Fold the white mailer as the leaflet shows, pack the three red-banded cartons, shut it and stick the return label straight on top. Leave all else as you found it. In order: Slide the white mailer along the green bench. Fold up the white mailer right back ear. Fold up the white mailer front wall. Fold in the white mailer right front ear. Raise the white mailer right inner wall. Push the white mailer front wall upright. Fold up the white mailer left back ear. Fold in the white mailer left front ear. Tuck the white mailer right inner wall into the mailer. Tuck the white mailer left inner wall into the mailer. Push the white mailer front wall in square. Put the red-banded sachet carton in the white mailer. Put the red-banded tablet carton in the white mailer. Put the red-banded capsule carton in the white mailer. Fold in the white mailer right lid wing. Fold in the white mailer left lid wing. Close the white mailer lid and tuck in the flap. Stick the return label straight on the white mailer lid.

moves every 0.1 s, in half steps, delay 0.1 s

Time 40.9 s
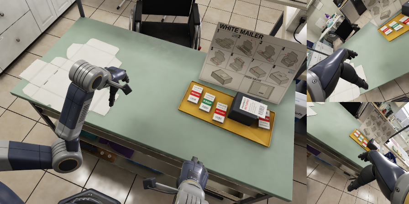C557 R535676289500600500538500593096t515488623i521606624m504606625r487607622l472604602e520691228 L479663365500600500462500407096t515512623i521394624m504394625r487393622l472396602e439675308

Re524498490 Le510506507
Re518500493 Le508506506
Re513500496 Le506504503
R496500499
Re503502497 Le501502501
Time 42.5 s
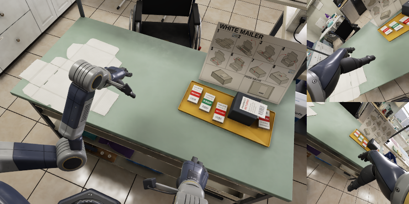C557 R535676289500600500538500593096t515488623i521606624m504606625r487607622l472604602e527691226 L478663365500600500462500407061t580440600i525365606m504362615r485373613l467389598e442676310

Lt484475483m500491492l495492491
Lt490493498i501500500m501499498l498497497
Lt493503507i502505505m501534518r500514510l499500500
Lt490511514i503515513m501589509r503561516l503532516
Lt483518515i502520515m501601464r506596485l512572505
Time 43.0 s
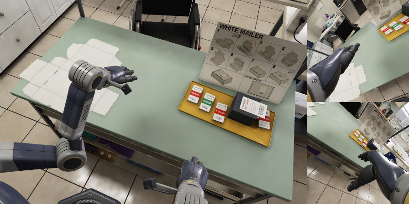C557 R535676289500600500538500593096t515488623i521606624m504606625r487607622l472604602e527691226 L478663365500600500462500407017t556401581i528363605m505374620r483371612l461381590e442677310

Lt478516511i501517511m501565439r506579444l516577469
Li500511505l510547452
Lt492503498l506511465
Lt498503499i500501500m500500496l503499489
Lt500503501i501500499r500498495l501499495
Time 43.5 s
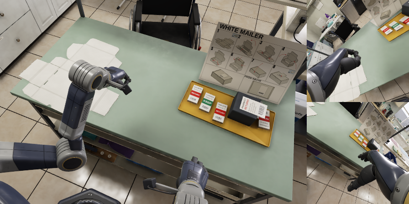C557 R535676289500600500538500593096t515488623i521606624m504606625r487607622l472604602e527691226 L478663365500600500462500407000t533418593i528390623m506460565r490464563l478464558e442677310

Rt509505502i500504498m500501500 Lt500501500r500498497l500499497
Rt540530500i501512494m500511498r500505499l500501499 Lt500502501r500500498
Rt558560485i504528483m500526493r498515494l497504497 Lr500500499
Rt546583464i505535474m500534486r497523488l493512491
Rt504585453i505528477m500527485r496525484l490518485
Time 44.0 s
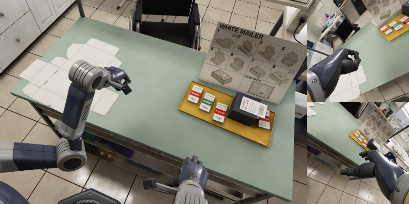C557 R535676289500600500538500593080t568530617i523624615m504626621r486617618l471605602e527691226 L478663365500600500462500407000t533422595i529393624m506460564r490463559l478463555e442677310

Rt482558465i502513487m501516488l491515485 Li500496498
Rt484526484m501509492r498512490l494510489
Rt490507498i501500500m500501499r499507493l498503496
Rt495496507i502495505m500472516r500489508l499500500
Rt490489514i503485513m500415511r504436519l504468518
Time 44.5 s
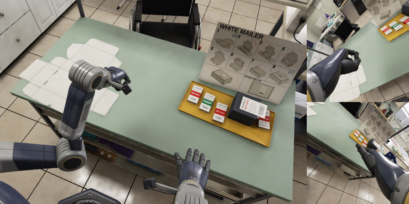C557 R535676289500600500538500593028t560601576i527640601m504647608r483642600l461622587e527691226 L478663365500600500462500407000t533422595i528393624m506460564r490462559l478463555e442677310

Rt482483516i502475517m501398468r507401489l513427506
Rt475484511i501483511m501430441r506418446l516421471
Rt478492505i500490505l509452453
Ri500497501r501495471
Rt494493496i500497500m500500494r500500493l503501486
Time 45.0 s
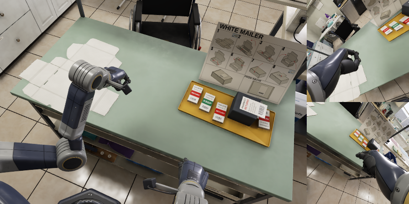C557 R535676289500600500538500593000t534587600i528611622m505540567r490536565l477535564e527691226 L478663365500600500462500407000t533422595i528393624m506460564r490462559l478463555e442677310

R496498501i501500499r500501496l501502494
R479506524501498499500i501502499e504494496 L470508515501502499500e499508493
R454516559504496499500t500498499e511480492 L435522539501504499500e496516484
R439520578504494499500e523472503 L412530553503504497500e497514483
R433522583504494499500e530470519 L406532556504504499500e493516499
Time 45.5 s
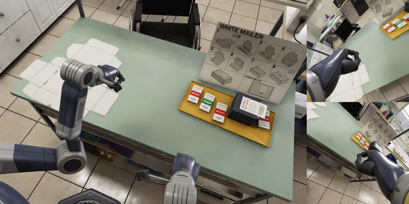C557 R529679298500600501536499593000t533579595i528607624m505540564r490537559l478538555e528688225 L470666370501600501460501408000t533422595i528393624m506460564r490462559l478463555e441678308

R435524585506494500500i500503498e531480543 L406532556504506499500e484522521
R437524582506494500500e528492565 L409530556504506499500e476522535
R437522582504494499500 L411530555503504500500e474522539
R436522583506494497500 L409530553503504500500e473518541
R436522583507494499500 L408532555504506499500e473516544
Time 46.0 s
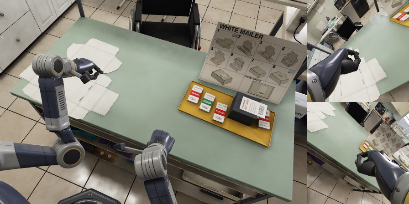C557 R512686321501600504530496595000t533578594i528606624m505540564r490537559l478538555e537683239 L445675386502600504456504410000t533422595i528393624m506460564r490462559l478463555e437683314

R436522580506494500500 L408530555503506497500
R436522580504494499500 L409530553503504497500
R437522582504494499500 L409530553504504499500
R437524582507494499500 L409532553504504499500
R436524580507494499500e480498579 L409532553503506497500e463498551
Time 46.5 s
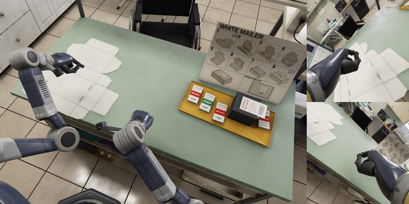C557 R495692344502600508524492597000t533578594i528606624m505540564r490537559l478538555e538682265 L420684402504600507452508413000t533422595i528393624m506460564r490462559l478463555e428687327

R437522579504494499500e469504579 L408530555503506497500e462496552
R439522580504494499500 L411530555504504499500e455496551
R437524582506494500500 L411530555504504499500e450496549
R440524582507494499500 L411530555504504499500e447492549
R440522582507494499500 L409530553504504499500e443490548
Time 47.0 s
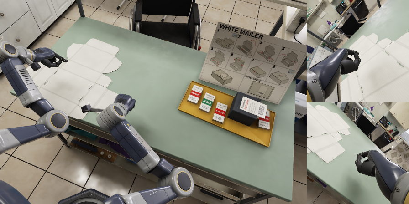C557 R477699367502599512519488598000t533578594i528606624m505540564r490537559l478538555e529682286 L395693417506599509448511416000t533422595i528393624m506460564r490462559l478463555e416686341

R439522580504494499500 L411530552506506497500e433494546
R440524579504494499500 L411530552506506497500e428492544
R442524580506494500500 L411530555504504499500
R454530573506496500500 L412530553504504499500
R473540564506496500500 L414530552504504499500
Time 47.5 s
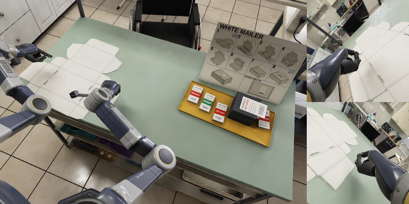C557 R460706389502599515513484598000t533578594i528606624m505540564r490537559l478538555e516680304 L370702433509599512443515419000t533422595i528393624m506460564r490462558l478463555e397683353

R493550549 L428536549504504499500
R508558537 L449542548
R513542521 L477552542503502500500
R511518506 L503558534
L511542520
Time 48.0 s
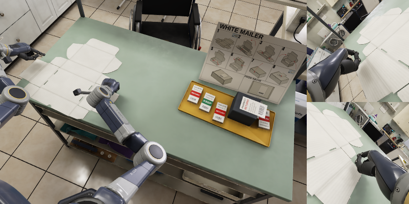C557 R459719400502598517511483598000t533578594i528606624m505540564r490537559l478538555e508682307 L356715446511598513441517421000t533422595i528393624m506460564r490462558l478463555e377678360

L508516506
hold
hold
hold
hold
R500498497
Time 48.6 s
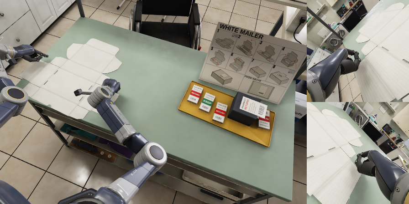C557 R459719400502598518511482598000t533578594i528606624m505540564r490537559l478538555e509683307 L357719448511598514441518421000t533422595i528393624m506460564r490462558l478463555e376678360

R501496496 L503496494
hold
hold
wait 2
R500502497e501494504 L500500497
R500506497 L500504497
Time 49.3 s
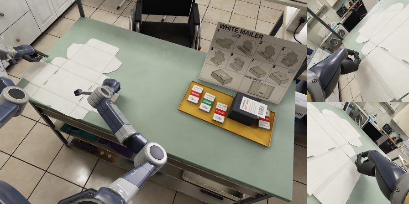C557 R460718400502598518511482598000t533578594i528606624m505540564r490537559l478538555e509683307 L357719448511598514441517421000t533422595i528393624m506460564r490462558l478463555e376678360

R503508497 L501508496
R501508496 L501508496
R501508496 L503508497
R500510497 L501508499
R500510497 L500508497
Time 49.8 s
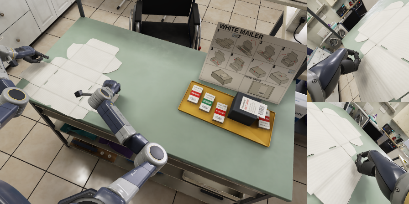C557 R460721400502598518511482598000t533578594i528606624m505540564r490537559l478538555e509683306 L357721448511598514441517421000t533422595i528393624m506460564r490462558l478463555e376679359

R500510497 L500506497
R500508497 L501506496
R500508497 L501508496
R501508496 L501508496
R501508496 L501508496
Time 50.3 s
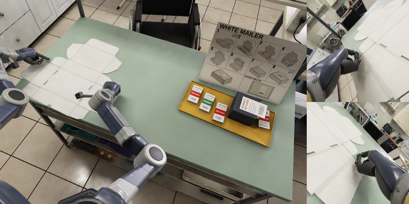C557 R459724400502598517512482598000t533578594i528606624m505540564r490537559l478538555e508684306 L357724448511598514441517421000t533422595i528393624m506460564r490462558l478463555e376680359

R500508497 L501508496
R500510497 L501508496
R501510496 L500508497i501497498
R501498499i501504497 L501498499i501497498
Ri501503497 Li501497497
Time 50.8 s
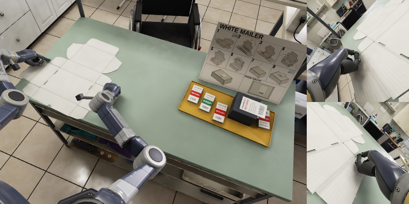C557 R459726400502598518512482598000t533578594i528608624m505540564r490537559l478538555e508686305 L357726448511598514441518421000t533422595i528392623m506460564r490462558l478463555e375681358

hold
Ri501501498 Li500497497
Ri500501499 Li500498497
Li500500499
R501498496 L501496496i500501501
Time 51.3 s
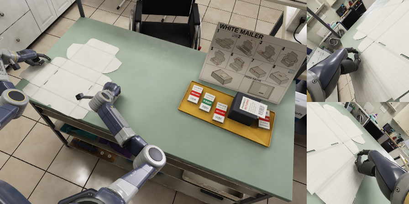C557 R459726400502598518511482598000t533578594i529610621m505540564r490537559l478538555e508685305 L357726448511598514441518421000t533422595i529389620m506460564r490462558l478463555e375681358

R501500496 L504498496
R499504493 L506500494i500501502
R490502490 L507500484i500501501
R482500487 L509498475501500501500
R494498483i500499501 L514498472
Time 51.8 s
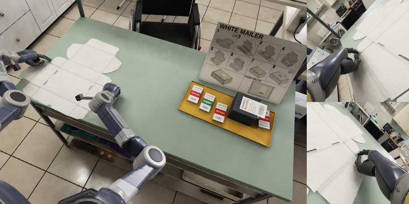C557 R459726399502598517512482598000t533578594i529610621m505540564r490537559l478538555e508686305 L358726447511598514441518421000t533422595i529389621m506460564r490462558l478463555e377682358

R516498482 L521498476
R528500480 L530498476
R534500478i501500500 L534498472
R537500475 L537498469
R540500472e528502472 L538498468
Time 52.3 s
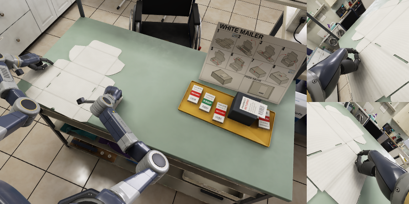C557 R462726395502598518512482598000t533578594i528610621m505540564r490537559l478538555e511688300 L364726440510598515441518421000t533422595i528390622m506460564r490462558l478463555e386688353

R543498469 L541498465
R545498469 L544498465i502500499
R548500469 L547500462
R550500468 L548500461e538520468
R551500466 L548498461i502500500
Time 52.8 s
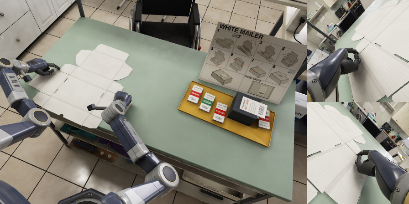C557 R474726387502598518512482598000t533578594i529610622m505540564r490537559l478538555e519691290 L375726431510598515441518421000t533422595i528391621m506460564r490462558l478463555e396695344

R551500466e528500458 L550498459i502501501
R550500465 L550500459
R552498465 L551498461i502499500
R551500466i501500500 L550498459i502498499
R551500466 L550500459
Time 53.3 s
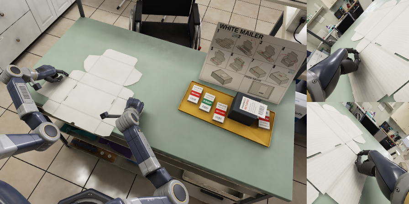C557 R489726378502598518512482598000t533578594i528610622m505540564r490537559l478538555e527692276 L389726420510598515441518421000t533422595i529392622m506460564r490462558l478463555e405702333

R550500465e520492455 L550500459i502498499e521514456
R548500466 L548500461
R547498468i502500500 L547500462i502498500
R544500470 L544498465
R541500470 L543498466
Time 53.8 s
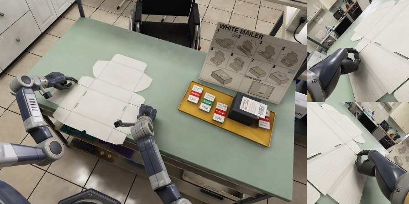C557 R503726369502598518512482598000t533578594i528610622m505540564r490537559l478538555e531692263 L402726410510598515441518421000t533422595i529390621m506460564r490462558l478463555e409707319

R540500472i502500499 L540500469i502498499
R535500473497500500500 L537500472i502499499
R531498475 L535500473e506506472
R528498477i501499500 L530500476i503499499e506504475
R524500482i501498501 L526500480
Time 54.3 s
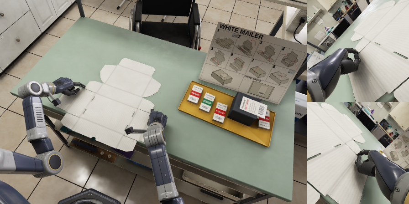C557 R514726362502598517512483598000t533578594i529609621m505540564r490537559l478538555e533690253 L413726402510598515442518421000t533422595i528390621m506460564r490462558l478463555e410711309

R513500487 L516498487
hold
Ri502500500
L499500499
L499500499
B495493501
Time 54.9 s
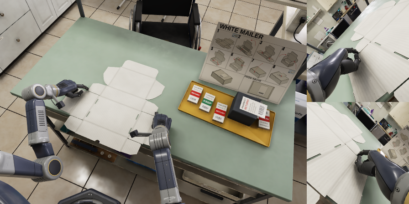C557 R518726359502598517512483598000t533578594i528608621m505540564r490537559l478538555e534690249 L417726399510598515442517421000t533422595i529390621m506460564r490462558l478463555e410711305

B486481502
B478471502
Ri502499501 Li503501501 B476467502
Li503501501 B480472502
R499500504500498500500i502501500 B488484502
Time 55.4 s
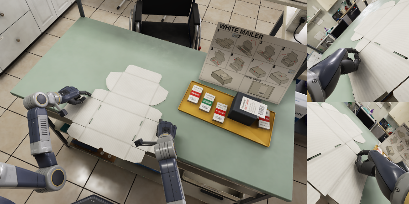C557 R524726348502598517512483598000t533578594i529609621m505540564r490537559l478538555e541690238 L423726387510598515442518420000t533422595i529389621m506460564r490462558l478463555e417711294

hold
Li503498499
R491500506
Li502498499
hold
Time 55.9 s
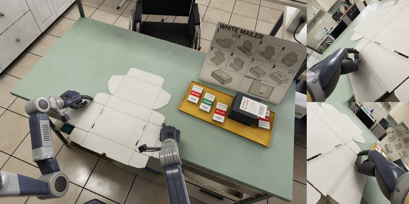C557 R526726345502598517511483598000t533578594i528609622m505540564r490537559l478538555e543689235 L424726385510598514442518420000t533422595i530389621m506460564r490462558l478463555e419711290

Ri503501500
Li502499499
hold
Ri503502499 Li502500499
R499498499500500500500 L499500499500500500500
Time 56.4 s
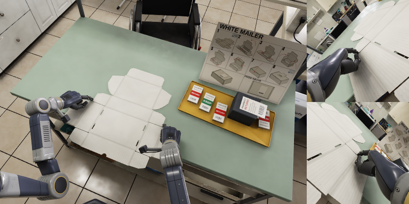C557 R527726344502598517511482598000t533578594i529610622m505540564r490537559l478538555e543690234 L425726384510598515442517420000t533422595i529390621m506460564r490462558l478463555e419711290

R500496500 L499486501
R506488506i503502499 L499462507500502500500i501500500
R507472507i502502499 L514448500497504500500i501501500
R503454503i499499500 L545454472494500503500i499500500
R506456506504494499500i498498501 L574464447493496504500e524494462
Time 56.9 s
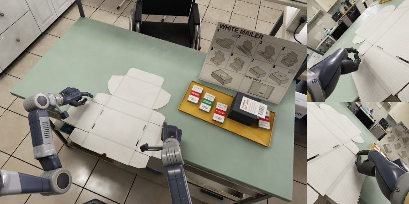C557 R528723345501598517511483598000t533578594i532613621m505540564r490537559l478538555e545688235 L427719384510599513441517421000t533422595i530391621m506460564r490462558l478463555e422709294

R514478517513484501500i498498501 L587472437493496504500e523496452
R523496528518476504500 L587478437493496504500e521496453
R525502534521472504500i499499500 L587482437491494506500e521492456
R527504535521472504500 L588482438491494506500e523488460
R527502535521474504500 L587480440493496504500e524484465
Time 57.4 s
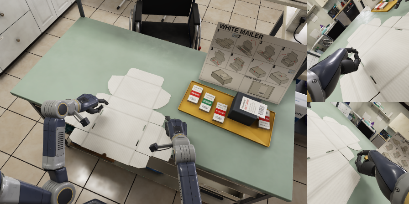C557 R532718352495596529496471596000t533578594i529610622m505540564r490537559l478538555e548683235 L449712368505600507445509417000t533422595i529390621m506460564r490462558l478463555e428707282

R525500537521474504500 L585480438493496504500e527480468
R522500540524472504500 L587480437491496506500
R521502541524472504500 L570484448493496504500
R521502541521472504500 L531490475
R520502543523472503500 L504496493500500500500
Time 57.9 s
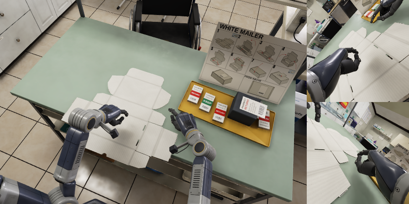C557 R539719363481588545474452584000t533578594i529610621m505540564r490537559l478538555e543689244 L473707352500600500448500415000t533422595i529390621m506460564r490462558l478463555e435702273

R518500544523472503500
R513498535518478501500 L497500500
R506498517510490501500
R501498501503498500500
hold
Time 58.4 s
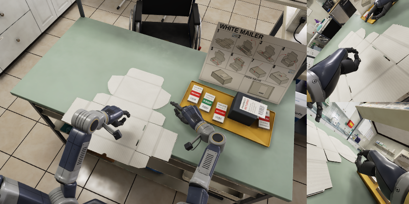C557 R543719374468578553460438568000t533578594i529610621m505540564r490537559l478538555e539689262 L474707351500600500448500415000t533422595i529390621m506460564r490462558l478463555e435702273

hold
R497500500
R497500500
L494500503
L493500501
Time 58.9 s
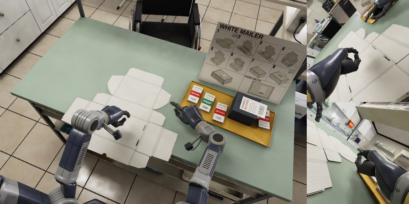C557 R543719373468578553460438568000t533578594i529610621m505540564r490537559l478538555e539689262 L474707351500600500448500415000t533422595i529390621m506460564r490462558l478463555e435702273

hold
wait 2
Lt500502503i499500501m500500501
Lt499517517i497501502m500501514r500500504l501501501
Lt494542529i494504503m499487543r500500532l502504516
Lt489568527i493505503m499453556r498476557l499490543
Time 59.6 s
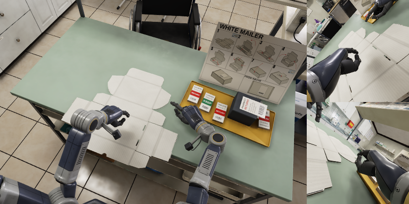C557 R543719373468579553460438568000t533578594i529610621m505540564r490537559l478538555e539689262 L473707352500600500448500415000t533426600i528390622m506461568r490463559l478463555e435702273

Lt487565513i495503501m499442542r497442556l494454551
Lt488547499m499455516r498433529l493433529
Lt492526495m500478501l496446502
Lm500487500r500481497l499475493
Ll500491495
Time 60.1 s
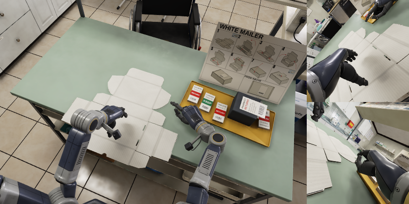C557 R543719373468579553460438568000t533578594i529610621m505540564r490537559l478538555e539689262 L473707352500600500448500415094t516507624i521394624m504402625r488399623l472405607e435702273

Lm500495500
L499500499t500497501i500506502m500503500r500503500l500500501
L501508499t500489502i500517502m500511500r500512500l500507504
L504518496t500489501i500516501m500511500r500512500
L506522494t500488500i500511500m500511500r500511500l500506503
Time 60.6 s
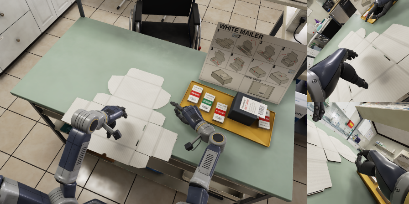C557 R543719373468579553460438568000t533578594i529610621m505540564r490537559l478538555e539689262 L474708352500600500448500415092t515508624i521402626m504399626r487399622l472399604e434702273

L506522494t500490500i500510500m500511500r500512500l500505502
L507520496t500489500i500504500m500512500r500512500l500510503
L507522496t500495500i500504500m500506500r500505500l500512502
L504520496t500497500i500503500m500505500r500504500
L500516497t500497500
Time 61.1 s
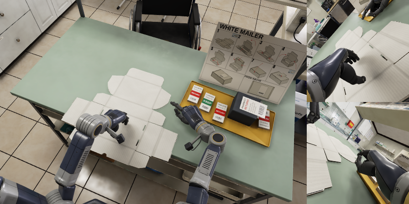C557 R543719373468579553460438568000t533578594i529610621m505540564r490537559l478538555e539689262 L476714351500600500448500415059t515491625i521417626m504416626r488417622l472413609e431705272

L499516499500498500500
L499518499t500501500
L499516499t500495499i500503499m500503499
L499516499t500498500i500500499m500501500
L499512499t500495500i500502500m500501500e499500496
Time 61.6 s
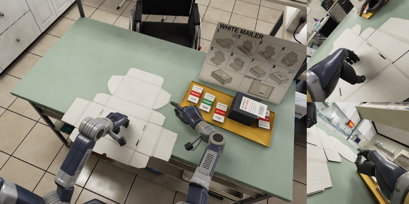C557 R543719373468579553460438568000t533578594i529610621m505540564r490537559l478538555e539689262 L476719350500600500449500414053t515489624i521421625m504420625r488419622l472417609e428707271

L499508499t500501500i500498500m500499500
L499504499t500501500
L496506499
L496508499
L496510499m499499500
Lt500502500
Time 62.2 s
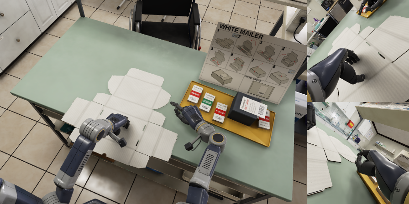C557 R543719373468578553460438568000t533578594i529610621m505540564r490537559l478538555e539689262 L477721350500600500449500414050t515485624i521420625m504420625r488419622l472417609e428707270

L497512500i500500501m499499501
Lt500503500
Li501499501
L496512499500500500500
L494512494513500496500
L493512493525500492500t500503501m500498501
L493514490534500489500m501498500
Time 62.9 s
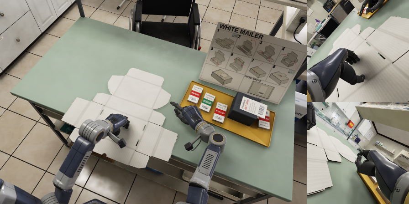C557 R543719373468578553460438568000t533578594i529610621m505540564r490537559l478538555e539689262 L477721350502600505449505414051t515487624i521421626m503420625r488419622l472417609e425709269

L493516490535500487500i500498500
L493518493535500487500
L494518494534500489500m500499500
L493520496534500489500
R494500503 L494520497533500487500i500498499
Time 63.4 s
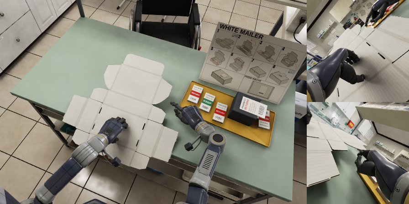C557 R543718373468578553460438568000t533578594i529610621m505540564r490537559l478538555e539688262 L476721349514592537452539421051t515486624i521420626m504419625r488419622l472417609e401719267

R470500515501494501500 L496520501521500493500t500504500
R442502532503486503500e489494534
R429504539506484503500e483494542 L499518507501500501500m500500501
R429504539506484503500e477496545 L499516507499500501500t500505500i500501500
R435492531503482503500e481490541 L499516510487500507500i500501501
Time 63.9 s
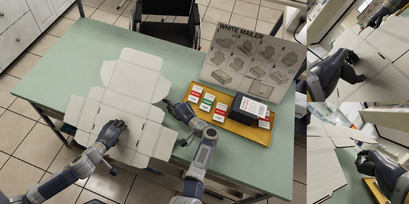C557 R532719379463577552456436563000t533578594i529610621m505540564r490537559l478538555e536688268 L476721348520584551455554429052t515486624i521418625m504419625r488419622l472417609e388721270

R446482520503480503500e487482532 L500514514473498513500t501504501m500500501
R470484507503488500500e494488520 L500514514465498515500e583486488
L500516514463500517500t501504501m500500501e586480496
R496494501500498500500 L500516511463500517500
R496496501 L499516510462500515500t500498500i500501500m500500501
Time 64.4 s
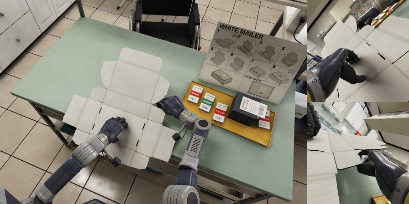C557 R521717383455575549450434555000t533578594i529609622m505540564r490537559l478538555e533686275 L477720349512594531451533419054t515489625i521420625m504420625r488419622l472417609e405718267

R496496501500500500500 L499516510460500517500t500489499i500505500m500502500
R496494499i501502499 L499518510462500518500t501480497i500509499m500504499
R494480486499492499500 L497518506467500515500t500501499i500499500m500499500
R490466473496484496500i501503499 L494520500474500514500m500497501
R489458466494480491500 Lt499510501i500497501
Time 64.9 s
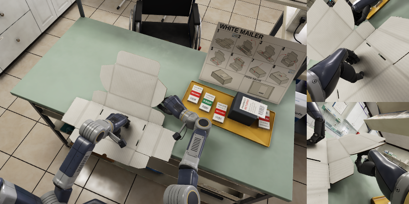C557 R521715382454575547448434554000t533578594i529609622m505540564r490537559l478538555e534685275 L477721351501600501449501414039t516477623i521422625m504423624r488419622l472417609e427708272

R487462462493476490500 L493518496493502507500i500497501
R487468462489474486500i501501499
R486474460487474482500 L494520497494500506500i500498501m500498501
R485480459487476482500
R483486458489478483500e518472493
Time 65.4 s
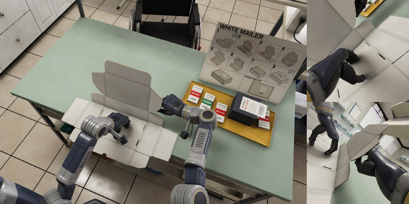C557 R518706371454583531430445546000t533578594i529610621m505540564r490537559l478538555e539678274 L477721351499600497449497414051t515487624i521420625m504420625r488419622l472417609e429707273

R483494455492482486500
R482502453493486487500i500499500 Lm501497501
R483510455494490489500t500500499
R483514458496492490500
R487512473496494493500 Li501498501
